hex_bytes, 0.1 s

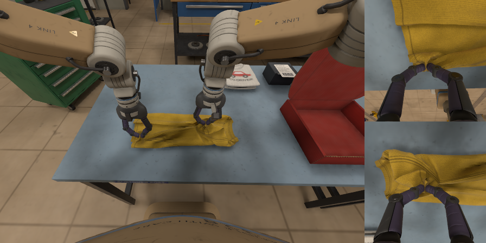R 88 417 320, -1 100 0, -100 -1 1, 0, tips 0 -9 145, 0 7 144. L -159 439 277, 0 99 -15, 100 0 -1, 0, tips 0 10 145, 0 -6 144. Base. Head 0 52. Camera 485, 0 79 61, 100 0 0

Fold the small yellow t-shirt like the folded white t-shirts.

84A7FE7AD800800800FFD8008008008008008007D27FE7E58008117FFFED800800800800800800800800800800800
